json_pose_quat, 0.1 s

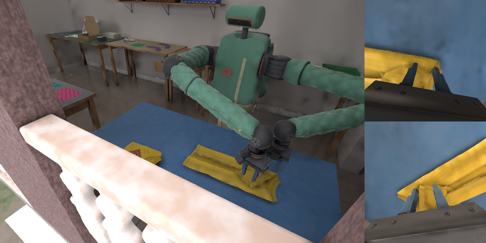R 755 298 89, 0 0 -100, -29 -96 0, 38. L 613 372 57, 0 0 -100, 3 100 0, 39. Base. Camera 1367 322 725, -72 -42 -56, -51 86 1
{"right": {"position": [0.755, 0.298, 0.089], "rotation": [0.000, -0.989, 0.148, 0.000], "gripper": 0.038}, "left": {"position": [0.613, 0.372, 0.057], "rotation": [0.001, 0.014, 1.000, -0.001], "gripper": 0.039}, "base": [0.000, 0.000, 0.000]}

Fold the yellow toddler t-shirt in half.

{"right": {"position": [0.756, 0.325, 0.080], "rotation": [0.000, -0.995, 0.100, 0.000]}, "left": {"position": [0.610, 0.372, 0.053], "rotation": [0.000, 0.001, 1.000, -0.001]}}
